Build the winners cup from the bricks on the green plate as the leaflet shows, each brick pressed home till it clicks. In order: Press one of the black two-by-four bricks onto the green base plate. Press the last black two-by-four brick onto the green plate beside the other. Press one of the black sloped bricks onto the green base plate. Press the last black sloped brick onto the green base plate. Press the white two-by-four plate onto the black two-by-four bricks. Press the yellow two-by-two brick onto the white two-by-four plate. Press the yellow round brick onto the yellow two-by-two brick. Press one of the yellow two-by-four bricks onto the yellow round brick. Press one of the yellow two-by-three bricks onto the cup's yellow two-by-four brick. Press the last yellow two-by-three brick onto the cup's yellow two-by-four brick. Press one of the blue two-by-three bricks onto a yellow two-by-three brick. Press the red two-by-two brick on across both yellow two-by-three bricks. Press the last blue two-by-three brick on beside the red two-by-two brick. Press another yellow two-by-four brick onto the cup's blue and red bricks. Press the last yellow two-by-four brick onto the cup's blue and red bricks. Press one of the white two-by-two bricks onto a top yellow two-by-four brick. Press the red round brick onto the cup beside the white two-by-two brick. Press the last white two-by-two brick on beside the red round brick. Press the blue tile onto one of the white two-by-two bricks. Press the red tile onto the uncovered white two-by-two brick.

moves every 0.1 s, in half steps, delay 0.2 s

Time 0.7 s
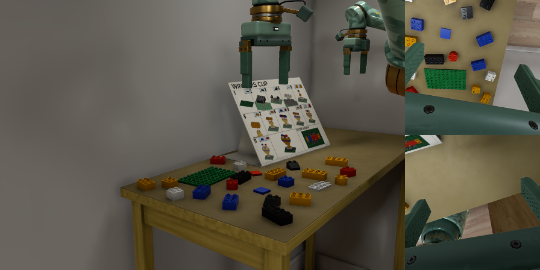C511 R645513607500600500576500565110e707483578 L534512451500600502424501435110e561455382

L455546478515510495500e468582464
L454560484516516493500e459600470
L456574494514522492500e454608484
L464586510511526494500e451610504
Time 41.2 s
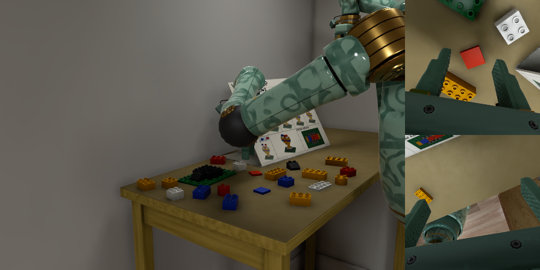C511 R633501595500600500581500558110e691472558 L534569516500600500539500592051e520533448

L552500515500538500500e514494525
L552500515500538500500
L552498517500538500500
L550500517500536500500
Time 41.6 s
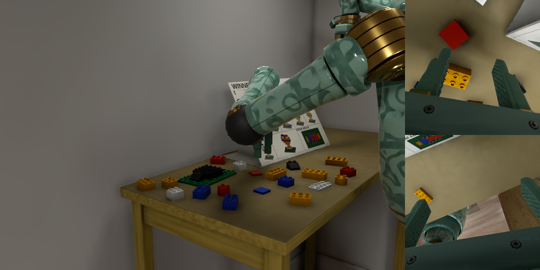C511 R633501595500600500581500558110e691472558 L545569520500600500564500577051e524534453

L552500517502538500500
L552500517502538500500e520496526
L552500517500538500500e519492528
L550502517500538500500e528502525
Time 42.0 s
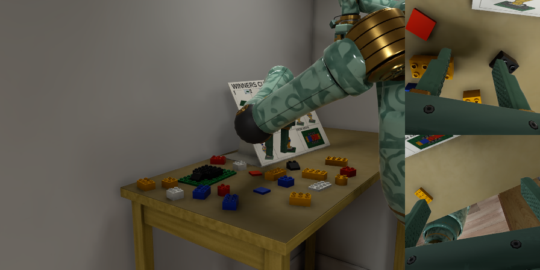C511 R633501595500600500581500558110e691472558 L556569524500600500583500556051e530534459

L546508514500536498500e535512520
L539512511500530498500e534516514
L523514506500520500500
L510514504502510500500
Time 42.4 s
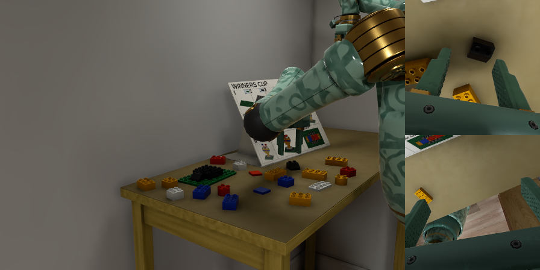C511 R634501595500600500581500558110e691472558 L567571528500600500595500531051e535534465

L502508500502504500500
hold
L500500498500500500500
hold
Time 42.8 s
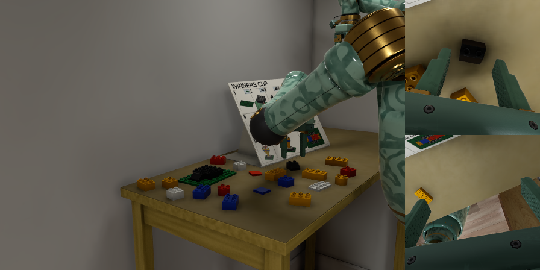C511 R633501595500600500581500558110e691472558 L569573529500600500597500523051e539537466

hold
L501508496500498500500
L501518492500496500500
L501528494
L501530496
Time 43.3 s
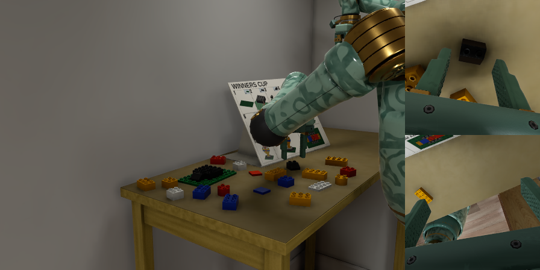C511 R633501595500600500581500558110e691472558 L569575528500600500597500524051e539538465

L502522498
L500512500
hold
hold
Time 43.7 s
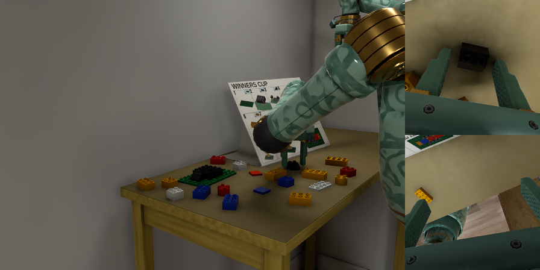C511 R633501595500600500581500558110e691472558 L569580528500600500597500525051e541541463

hold
L502500498500500500460
L500500498500500500460
L500498498500500500469
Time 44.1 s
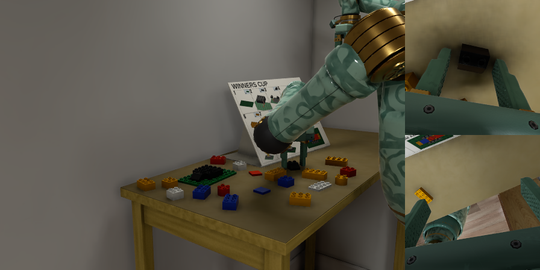C511 R633501595500600500581500558110e691472558 L569580528500600500597500525046e541542463

hold
L500492500500496500500
L496480499500490500500
L488474498500480500500
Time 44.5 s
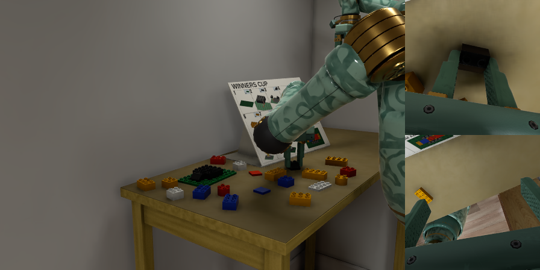C511 R633501595500600500581500558110e691472558 L569580528500600500597500526030e541542463

L476476496500470500500
L469484492500464500500
L467488494500462500500
L465492494498462500500e482494489
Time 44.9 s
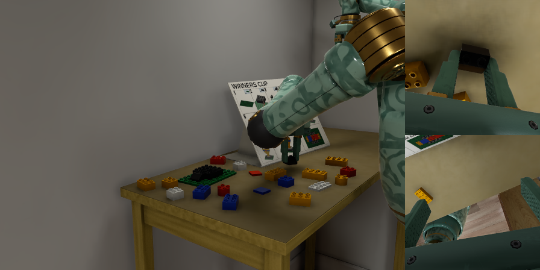C511 R633501595500600500581500558110e691472558 L565575527500600500591500542030e537538463

L463494493498462500500
L465494494500462500500
L465494494500462500500
L465494494500462500500
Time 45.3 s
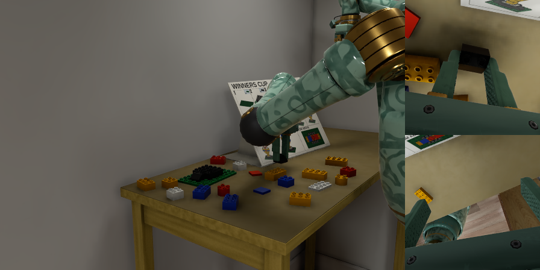C511 R633501595500600500581500558110e691472558 L557574526500600500574500567030e533536461

L463494493500464500500
L465494494500464500500
L465494494500462500500
L465494494500462500500
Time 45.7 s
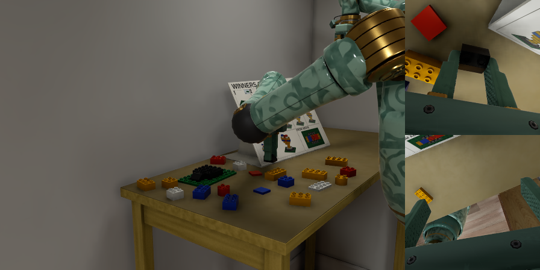C511 R633501595500600500581500558110e691472558 L549573525501600500553500585030e528534458

L465494494500462500500
L465494494500462502500e488496488
L463494493500462502500
L465494494500462500500
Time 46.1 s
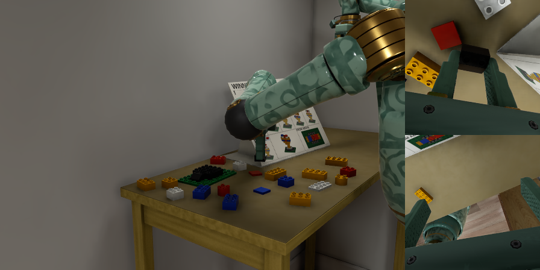C511 R633501595500600500581500558110e691472558 L541572524500600500526500597030e524531455

L465494494500464500500
L465494494500464500500
L465494494500462500500
L463494493500462500500
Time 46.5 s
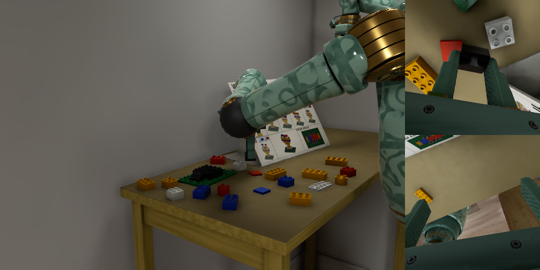C511 R633501595500600500581500558110e691472558 L533571522500600500497500600030e521530453

L465494494500462500500
L465494494500462502500
L465494494500462502500
L465494494500462500500
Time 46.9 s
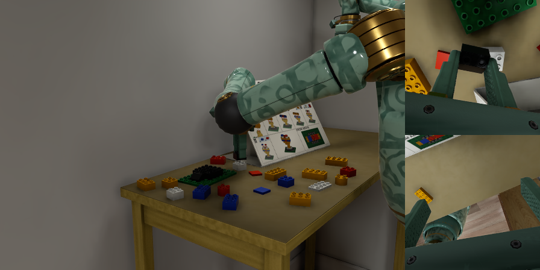C511 R633501595500600500581500558110e691472558 L525569521500600500468500595030e518527451

L463494493500464500500
L463496493502464500500
L465498492502462500500
L467504492500462500500
